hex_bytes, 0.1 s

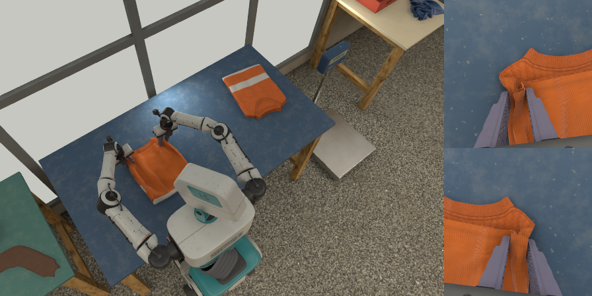R -286 1666 971, -21 98 -4, 76 19 61, 27. L -455 1666 839, 10 97 20, 79 -20 58, 27. Base. Camera 1684, 2 87 49, 100 -3 0

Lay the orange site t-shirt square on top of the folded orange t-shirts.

7FB8007FD800800800D497FE8047FC7F78077FDD4E800800800
